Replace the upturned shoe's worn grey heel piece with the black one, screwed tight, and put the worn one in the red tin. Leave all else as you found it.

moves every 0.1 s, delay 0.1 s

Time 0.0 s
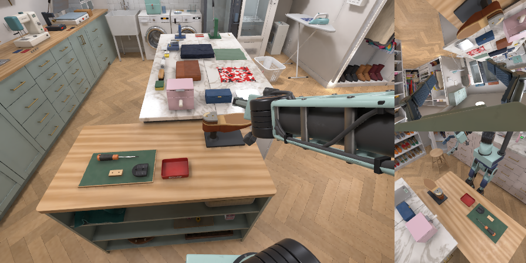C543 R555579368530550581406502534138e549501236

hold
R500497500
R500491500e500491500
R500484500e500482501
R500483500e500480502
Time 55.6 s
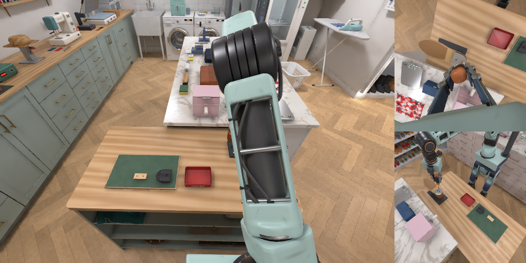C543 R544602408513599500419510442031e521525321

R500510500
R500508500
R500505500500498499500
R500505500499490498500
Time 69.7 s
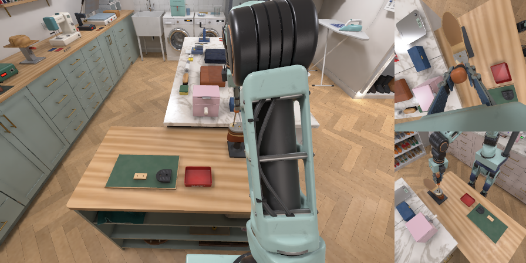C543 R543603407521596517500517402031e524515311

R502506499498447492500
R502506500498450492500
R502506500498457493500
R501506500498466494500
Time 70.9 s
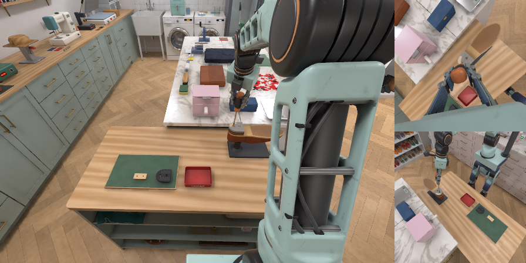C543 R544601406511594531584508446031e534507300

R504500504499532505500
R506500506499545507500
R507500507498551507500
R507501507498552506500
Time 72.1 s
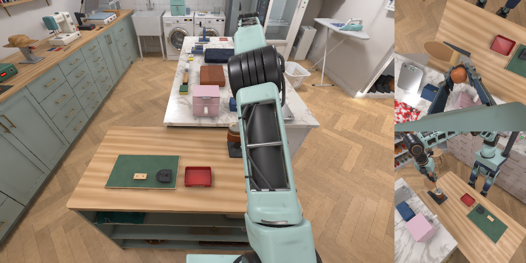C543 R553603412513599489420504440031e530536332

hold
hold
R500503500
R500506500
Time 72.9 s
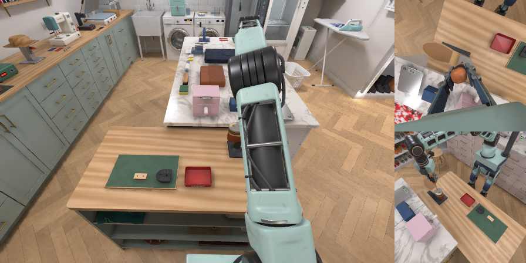C543 R553605412512599489419504441031e530536333

R500504501
hold
R500504501500499500500
R500505501500493499500
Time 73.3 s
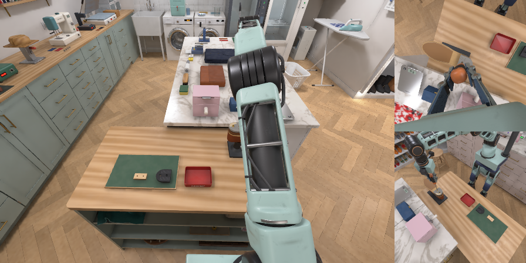C543 R553605412512599489419504441031e530536333

R500505500500486499500
R500506500500481499500
R500506500500478499500
R500506501499477499500
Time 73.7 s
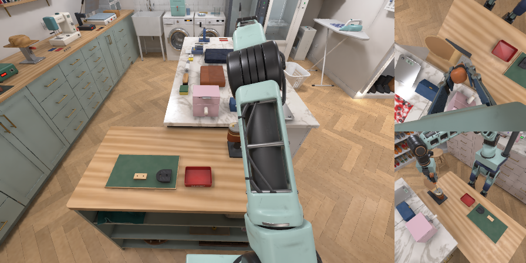C543 R552605412516599493434505425031e528533331

R500506501499477499500
R500506500499476499500
R500506500500477499500
R501506500500477499500
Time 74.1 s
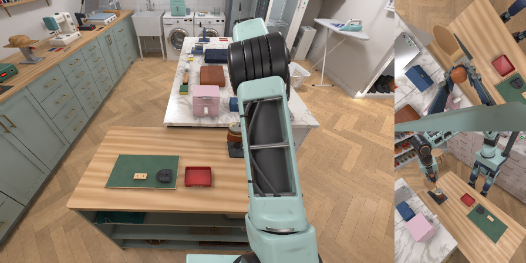C543 R552605412519598499464506407031e527529327

R501506500499476499500
R501506500499476499500
R501506500500477499500
R501506500500477499500
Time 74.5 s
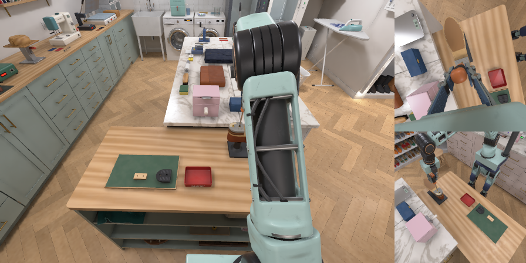C543 R552605411520598505498506400031e528524322

R501506500499477498500
R501506500499477498500
R501506500500477499500
R501506500500477499500
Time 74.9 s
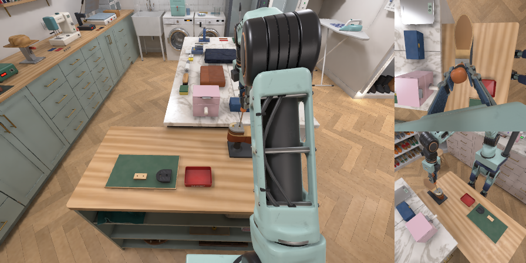C543 R552605411519598512532505406031e530519318

R501506500499477499500
R501505500499476499500
R501505499499474499500
R501505499499464498500
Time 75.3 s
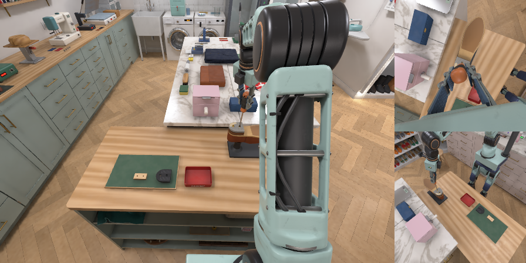C543 R552605410514597518563505422031e533516314

R501505499499453497500
R502505499499453498500
R502505500499458498500
R501505500499475498500
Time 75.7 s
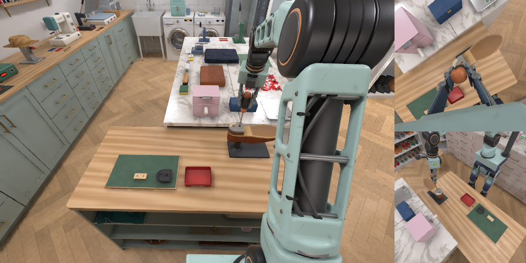C543 R553605410503597524597503476031e541513310

hold
hold
hold
R501505500499481499500
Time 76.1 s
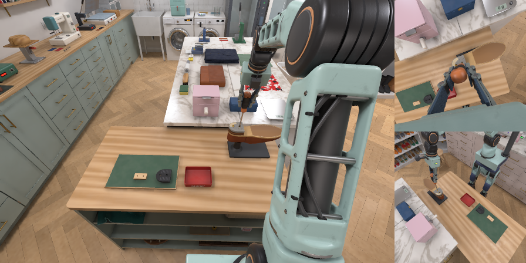C543 R553605410501597524599501490031e544513309

R501505501499462498500
R501505501499451498500
R501504501499445497500
R501504501499442497500
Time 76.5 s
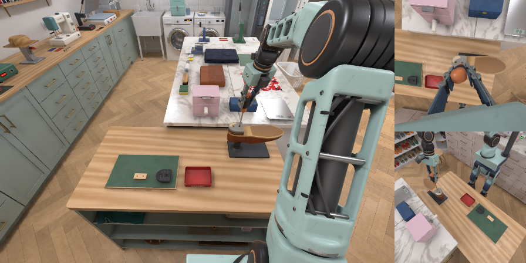C543 R553605410490597521589499546031e550515310

R501504502499442497500
R501504502499441498500
R501504502500440498500
R500504502500440498500
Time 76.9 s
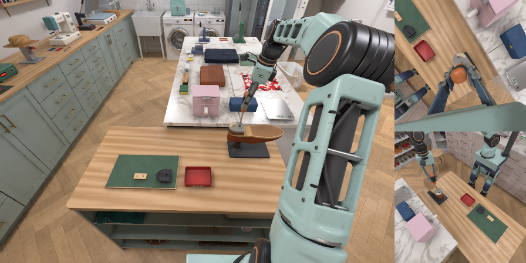C543 R554605411482598507522497598031e559523318

R499504503500443498500
R499504502500448498500
R499504502500456499500
R499504501500474499500
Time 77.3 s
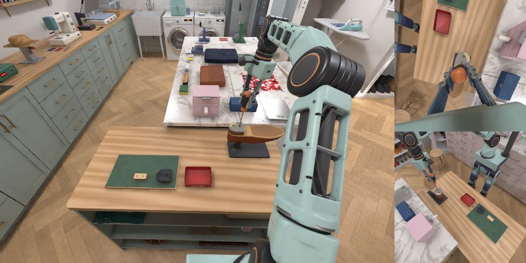C543 R554605412486599492444498583031e561535329

R500504501500491500500
hold
hold
R500497500
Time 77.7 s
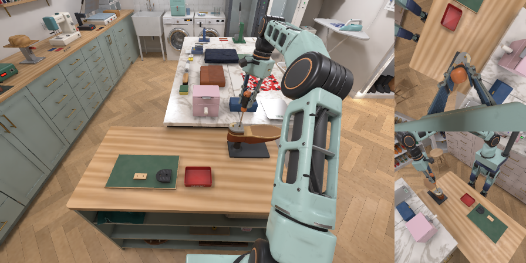C543 R554605412487599490432499573031e559539331

R500491500500501500500
R501491499501510501500
R501496498501521501500
R502500498500537502500
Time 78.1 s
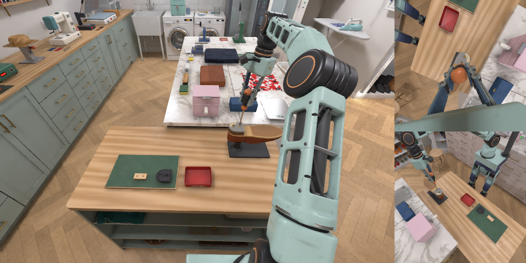C543 R554602412486599492440498580031e560537330

R501500498500550502500
R501500497501556502500
R500499497501558503500
R499499497500558503500
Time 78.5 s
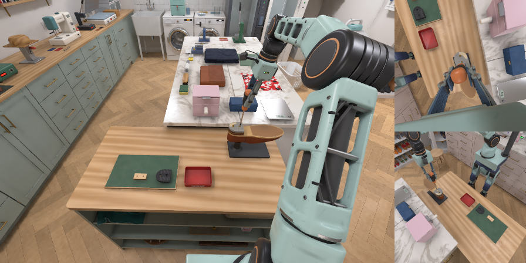C543 R554603411481598506512496599031e561527321

R499500498500559503500
R498500498500558502500
R498500498500558502500
R497500499500558503500
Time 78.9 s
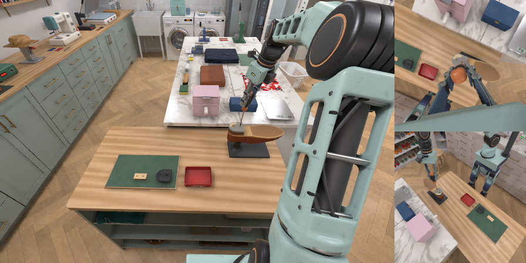C543 R554603410489597520584498554031e554516311

R497500499501559503500
R498500500501558502500
R497500501500558503500
R497500502500558503500
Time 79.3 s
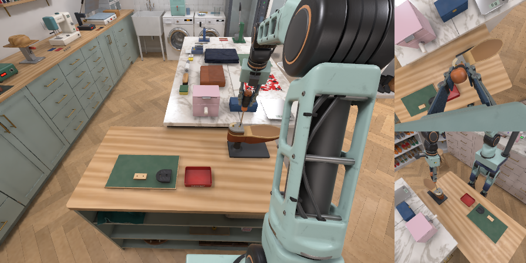C543 R553603409506597523595502469031e542512308

R498500503500558503500
R499500503501558503500
R499501502501558502500
R500501503501559502500
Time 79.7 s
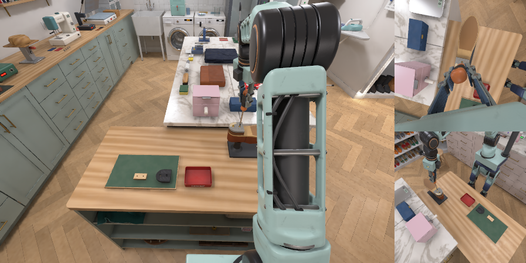C543 R552603410518598512536505407031e532517315

R500500503501559503500
R501501503501559503500
R502501502500557503500
R502501502500547502500
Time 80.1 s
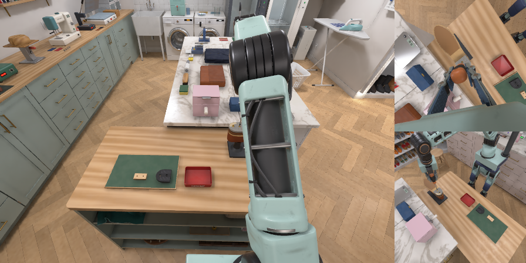C543 R552603412518598496450505413031e528528326

R502500501501533501500
R501500500501518501500
R500500500500506501500
R500500500
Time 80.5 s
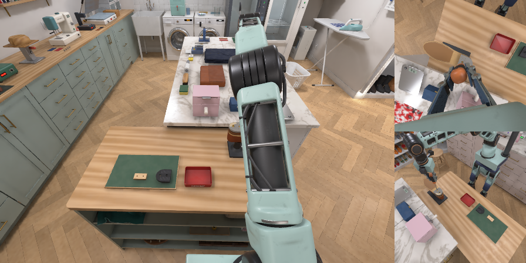C543 R553603412512599490419504441031e530536332

hold
R500500500
R500505500
R500509499
